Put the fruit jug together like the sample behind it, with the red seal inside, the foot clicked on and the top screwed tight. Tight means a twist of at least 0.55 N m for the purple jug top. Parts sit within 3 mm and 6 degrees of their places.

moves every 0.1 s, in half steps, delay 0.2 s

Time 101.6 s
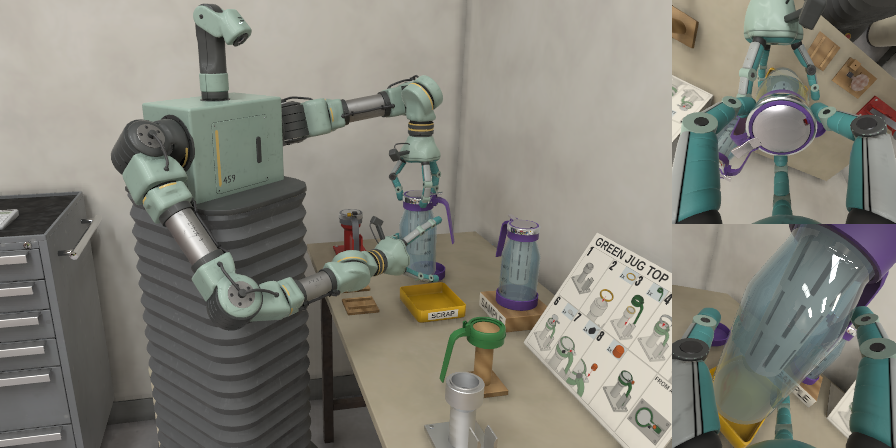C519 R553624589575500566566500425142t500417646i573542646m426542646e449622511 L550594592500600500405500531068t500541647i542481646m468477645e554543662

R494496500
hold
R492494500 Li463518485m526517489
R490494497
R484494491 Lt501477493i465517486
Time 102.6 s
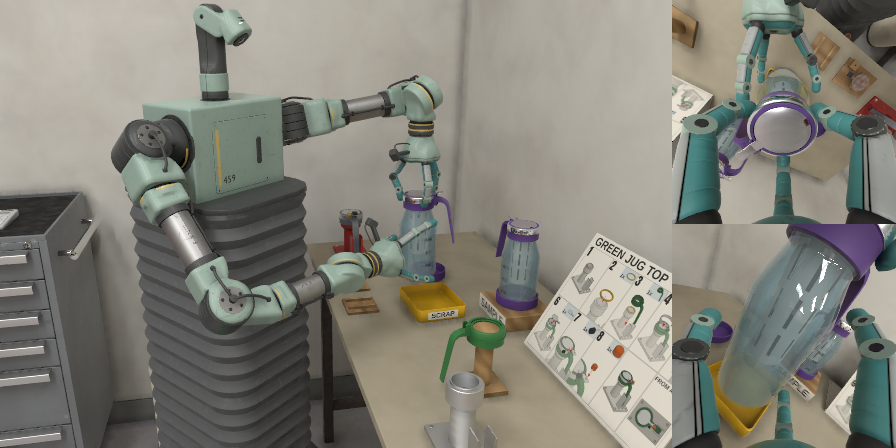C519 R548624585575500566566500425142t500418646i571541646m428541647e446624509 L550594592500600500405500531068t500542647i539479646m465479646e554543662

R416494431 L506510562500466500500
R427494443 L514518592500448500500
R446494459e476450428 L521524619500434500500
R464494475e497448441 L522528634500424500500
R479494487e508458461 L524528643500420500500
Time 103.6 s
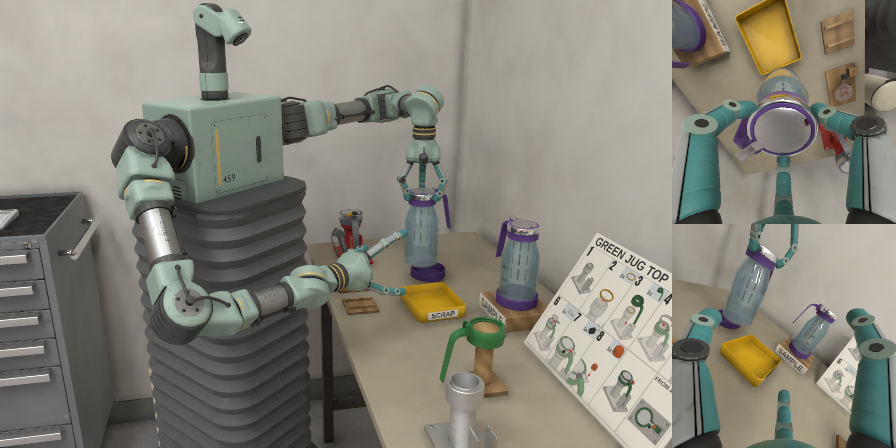C519 R530624569575500566566500425142t500418646i571541646m428541647e430616487 L557603631500600499410499456068t500541647i539479646m465479646e535552695

L520524629502438501500
L515520609502454501500
L512514579500472500500t501477494i467518487
L506506550501484498500
L503500526
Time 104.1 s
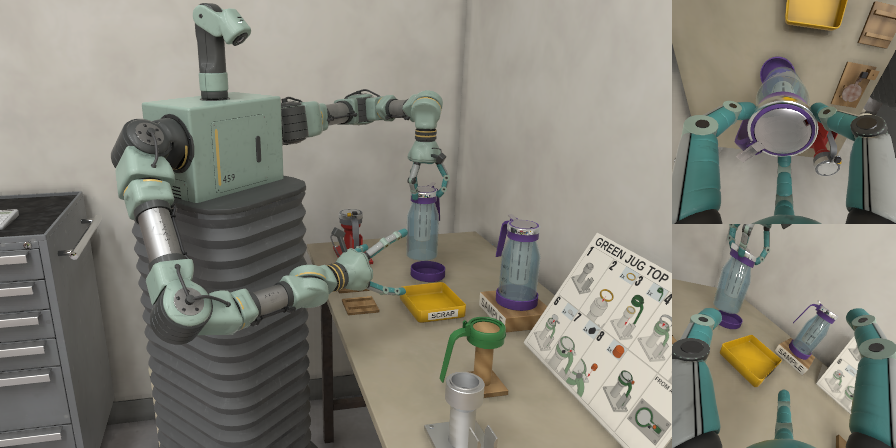C519 R530624569575500566566500425142t500418646i571541646m428541647e430616487 L562609657500600500438499422068t500541647i537478646m464480646e517557709

hold
L497496503
Lt501477493i467519486m528514489
hold
hold
Lt501478494i467519487
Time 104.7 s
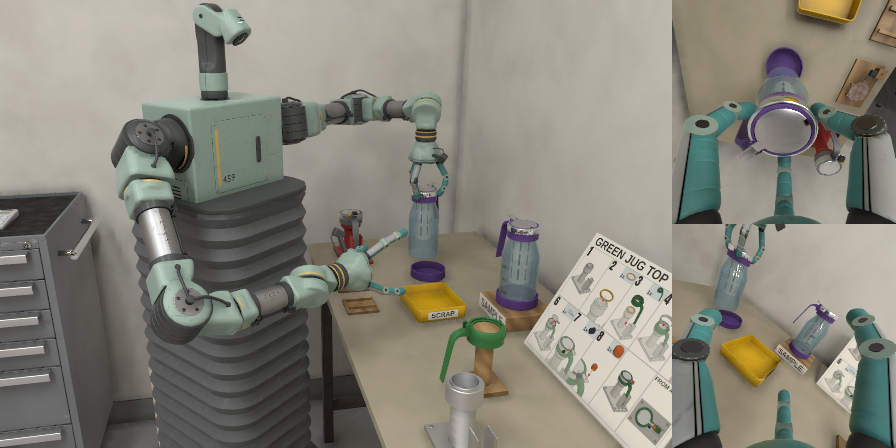C519 R530624569575500566566500425142t500418646i571541646m428541647e430616487 L563610662500600500442500419068t500541647i537478646m464479646e514557712

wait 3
R498496499 L500498494
L502500486
L507506471
L510510459t501478494i468519487m528513490
L511514455
L510516459
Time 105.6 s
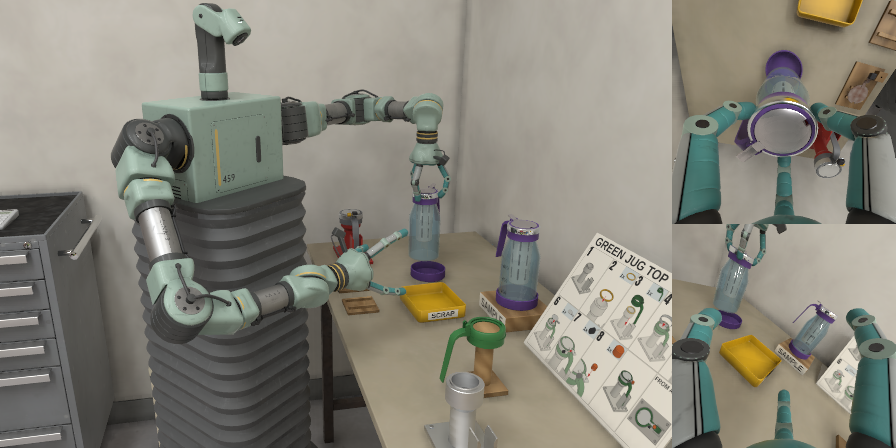C519 R530624569575500566566500425142t500418646i571541646m428541647e431616487 L564611659500600500442500419068t500541647i537478646m464479646e515557711

L507516471
L503516482500500500500
R495496503 L498516491
L497516497
L496516499
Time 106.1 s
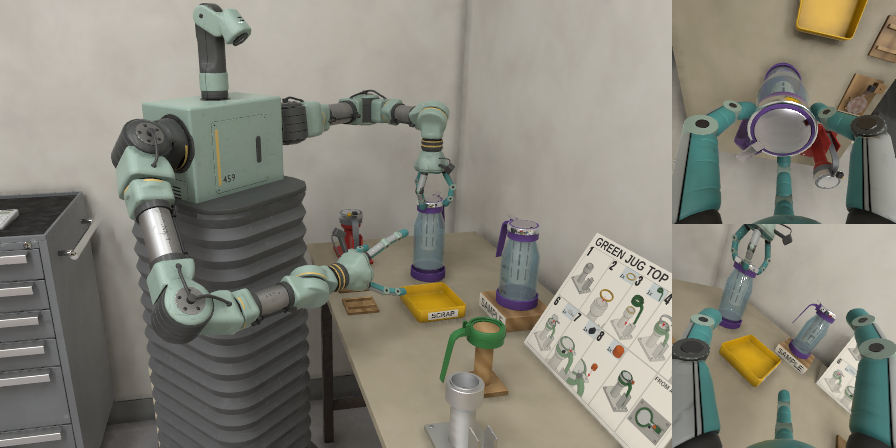C519 R530624569575500566566500425142t500418646i571541646m428541647e431615487 L566616653500600500442500419068t500541647i538479646m464479646e521556707

L496514499
L496510499
hold
hold
L498496499
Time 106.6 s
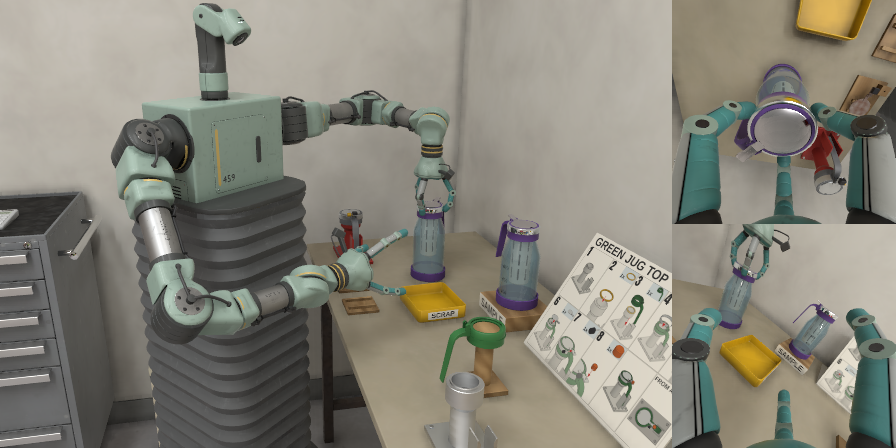C519 R530624569575500566566500425142t500418646i571541646m428541647e431616487 L566619652500600500442500419068t500541647i538479646m464479646e521556707

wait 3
L496498499
L496502499
L496510499
L496514499
L496518501
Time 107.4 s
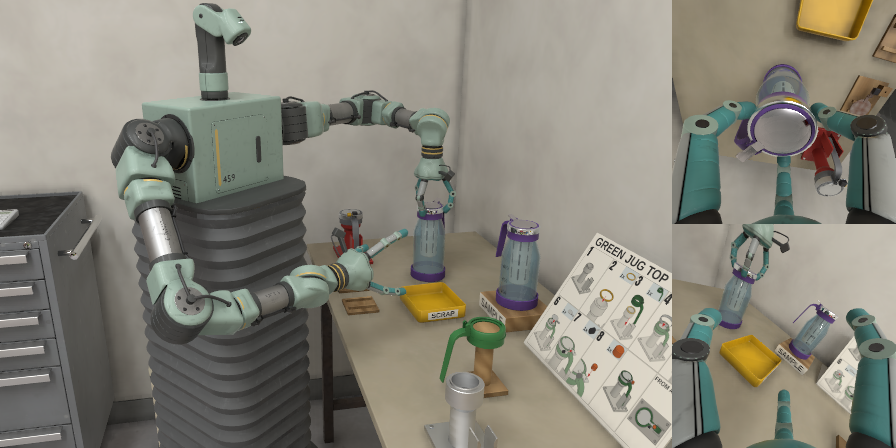C519 R530624569575500566566500425142t500418646i571541646m428541647e431616487 L566620652500600500442500419068t500541647i538479646m464479646e522556707

L496518501
L496514501t501478494i469519488m528512490
L496512501
L496504501
L496492501
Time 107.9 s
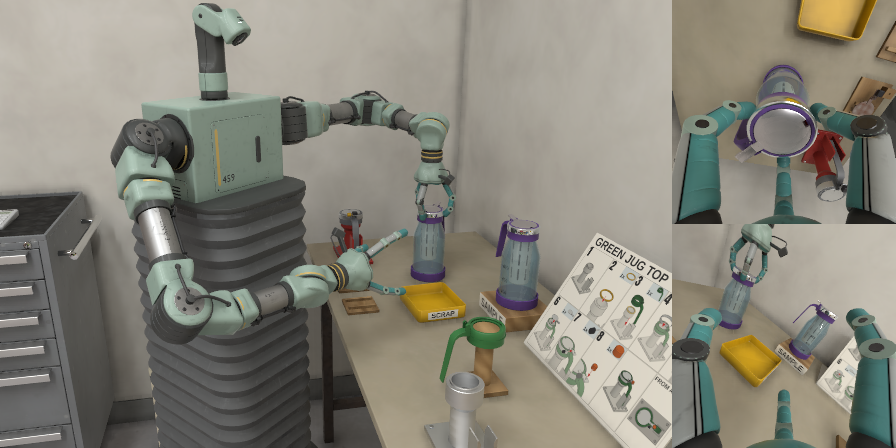C519 R530624569575500566566500425142t500418646i571541646m428541647e431616487 L567623652500600500442500419068t500541646i538478646m464478646e522557706

L496480501
L496468501
L496464499
L496468499
L494478498
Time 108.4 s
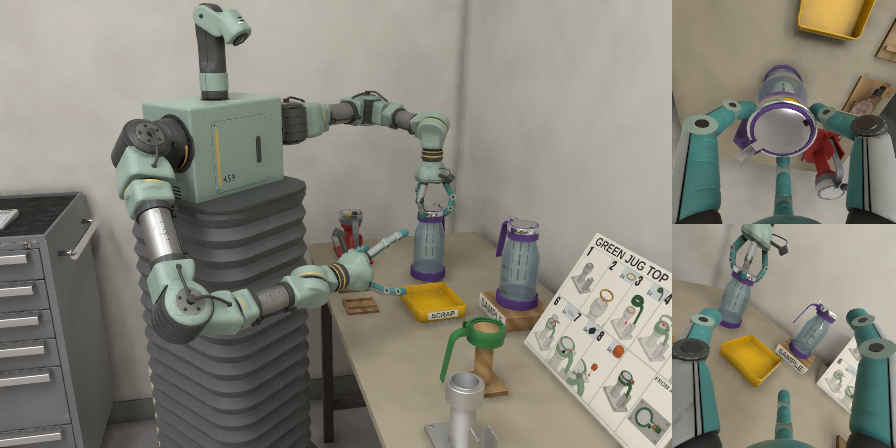C519 R531624569575500566566500425142t500418646i571541646m428541647e431616487 L567621653500600500442500419068t500541646i538479646m464478646e521556707

hold
hold
hold
hold
hold
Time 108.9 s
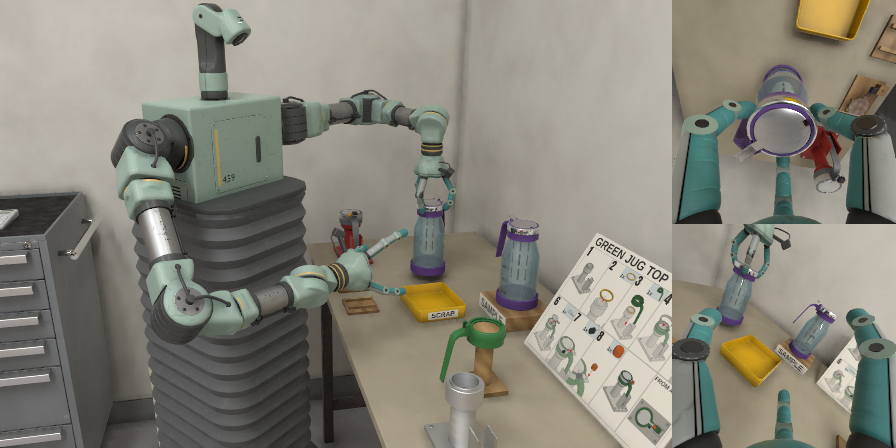C519 R530624569575500566566500425142t500418646i571541646m428541647e431616487 L566618652500600500442500419068t500541646i538479646m464478646e521556707

L496500499
L498508499e503506497
Re507494498 L498518501e505508497
L498522501
L498518501
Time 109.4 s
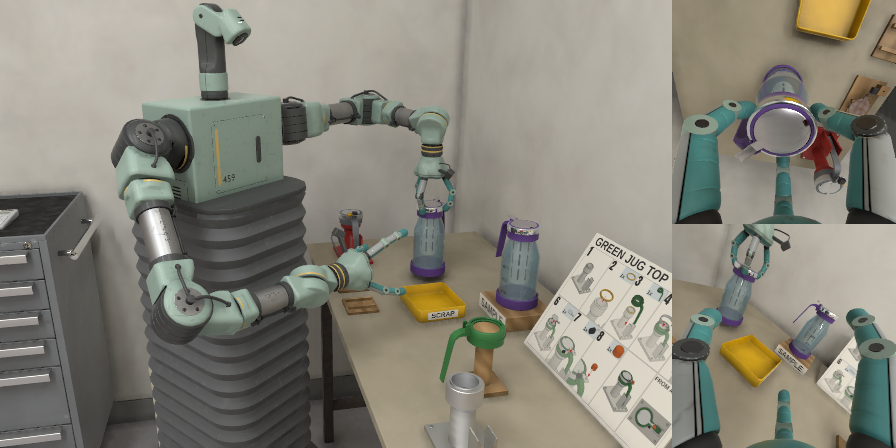C519 R530624569575500566566500425142t500418646i571541646m428541647e430616487 L566619652500600500442500419068t500541646i538479646m464478646e521556707

L496512499
L496504499
hold
hold
hold
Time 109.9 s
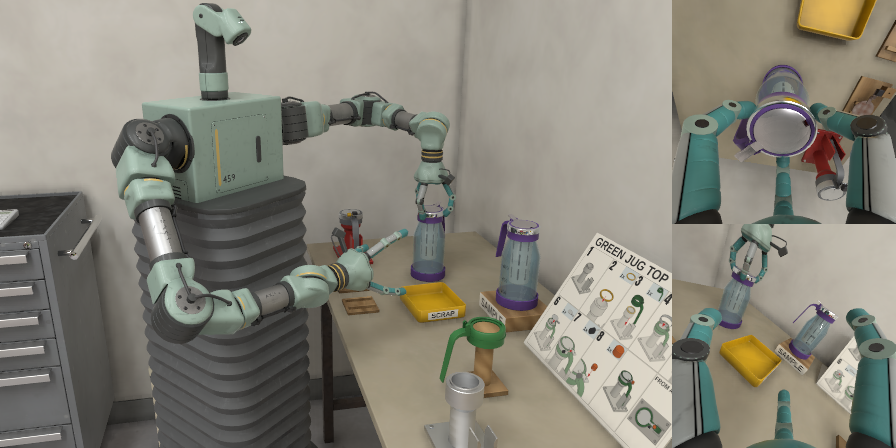C519 R530624569575500566566500425142t500418646i571541646m428541647e431615487 L567623653500600500442500419068t500541646i538479646m464478646e522557707

Lt501484496i475514492m521511493
Lt500494499i491505499m507504499
L496496499t500501500i501500500m499500500
L496494499t500502500i502499500m498499500
L496484499t500504500i502499500m498499500
L496470499t500504500i503499500m497498500
L498444499t500513500i510494500m489495500
L496422499m488495500
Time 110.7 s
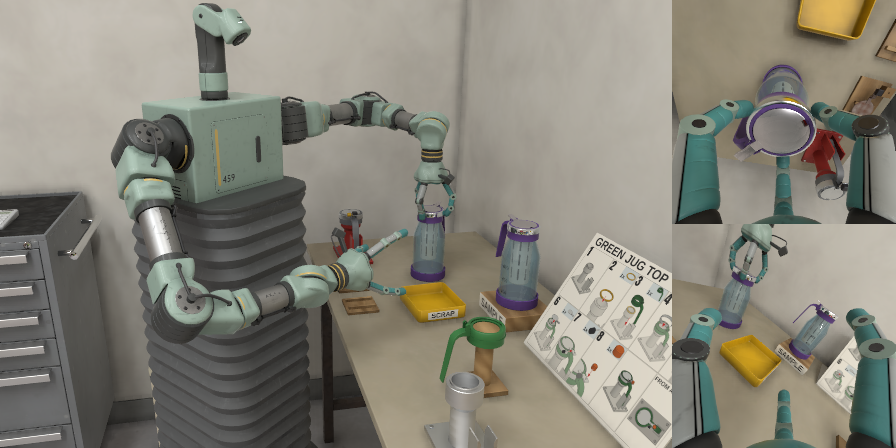C519 R530624569575500566566500425142t500418646i571541646m428541647e431615487 L566622652500600500442500419075t500544646i541477646m462476646e522557707

L498408501i505496500m492497501
L496408501i501499500
L498426499
L496448499
hold
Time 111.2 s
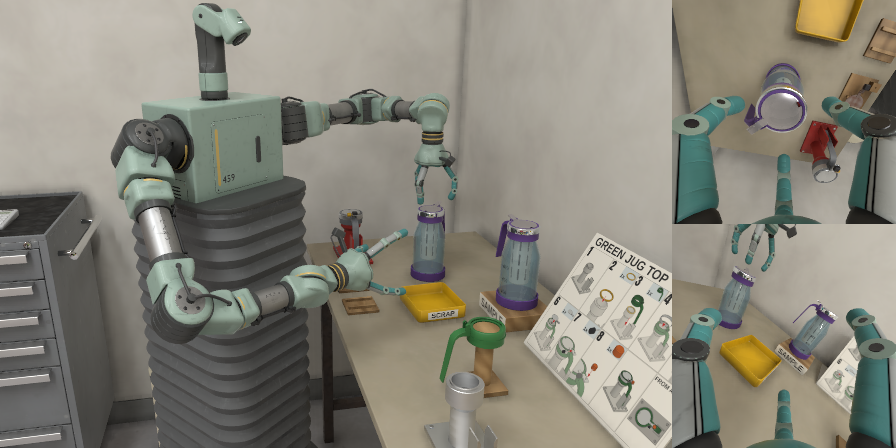C519 R530624569575500566566500425142t500418646i571541646m428541647e431615487 L566608653500600500442500419097t500556646i549471646m451471647e522556707

L496484499
hold
hold
hold
hold
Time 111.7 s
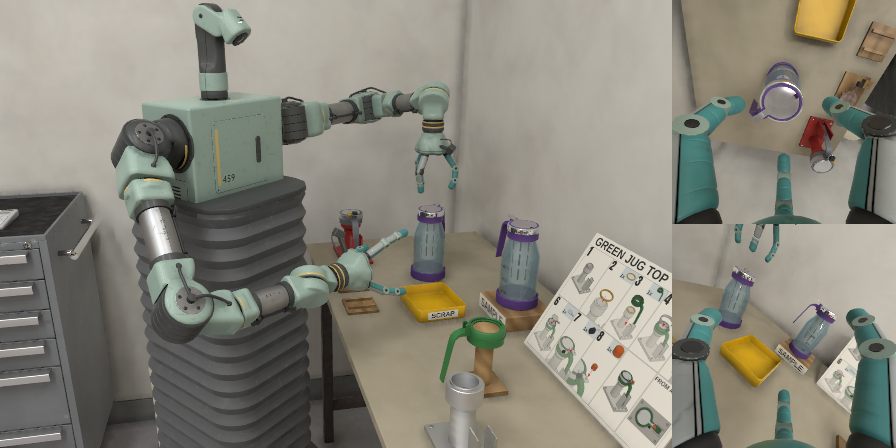C519 R530624569575500566566500425142t500418646i571541646m428541647e431615487 L566602652500600500442500419097t500556646i549472646m451472647e522555706

hold
hold
hold
hold
hold
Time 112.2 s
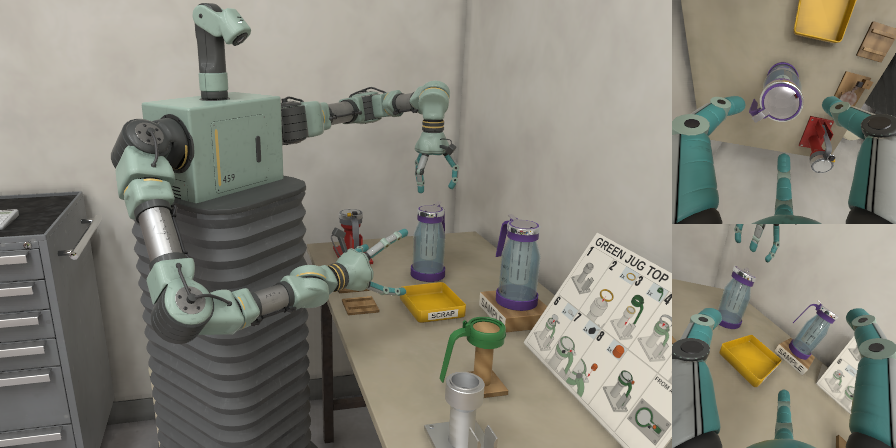C519 R530624569575500566566500425142t500418646i571541646m428541647e431615487 L566602652500600500442500419097t500556646i549472646m451472647e522555706

hold
hold
hold
hold
hold
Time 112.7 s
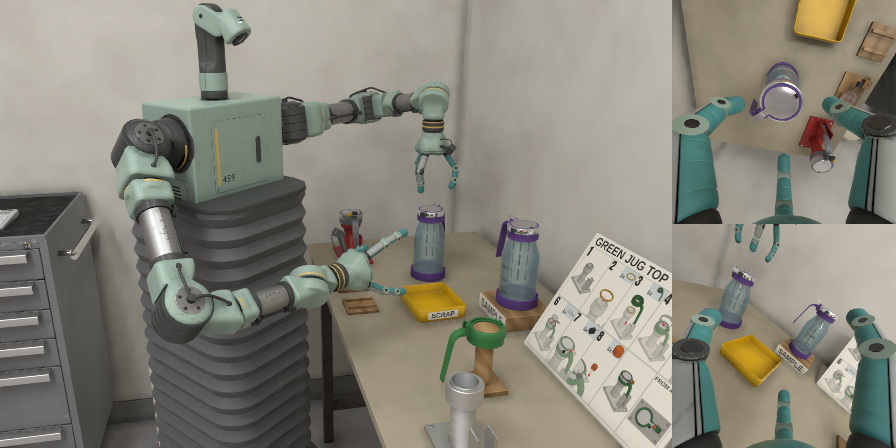C519 R530624569575500566566500425142t500418646i571541646m428541647e431615487 L566602652500600500442500419097t500556646i549472646m451472647e522555706

done
